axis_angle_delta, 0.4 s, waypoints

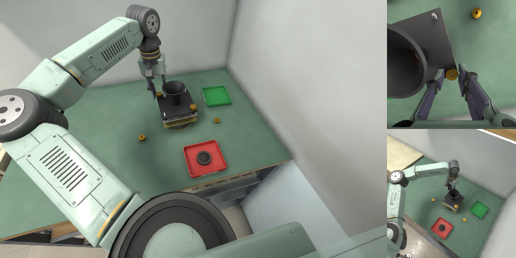R 749 -18 118, 0 0 -100, 23 97 0, 31. Base. Head -15 52. Camera 229 -20 520, 60 -16 -79, -26 -96 0

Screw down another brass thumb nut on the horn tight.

position: 0.0 0.1 0.0; rotation: -0.02 0.04 1.00 49.3; gripper: 3.1
base: 0.0 0.0 0.0
